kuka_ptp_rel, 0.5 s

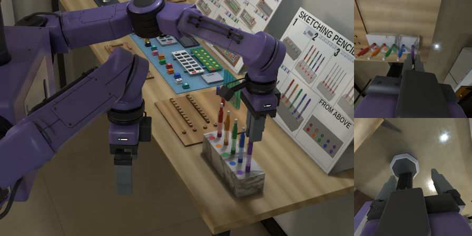R joints 155 59 55 130 -17 -110 96, 341 -202 246, 0 0 -100, 0 -100 0, 94. L joints 105 8 79 54 -36 -112 99, 607 43 164, -1 0 -100, 29 -96 0, 10. Torso joints 651. Base. Camera 442 -1065 953, -1 83 -56, 100 2 2

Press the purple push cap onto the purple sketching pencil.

R: PTP_REL {A1 -0.04, A2 -0.04, A3 0.00, A4 -0.05, A5 -0.02, A6 0.02, A7 -0.03}
L: PTP_REL {A1 -0.47, A2 0.27, A3 -0.39, A4 0.60, A5 -0.69, A6 1.08, A7 -0.36}
L: GRIP(0.0)
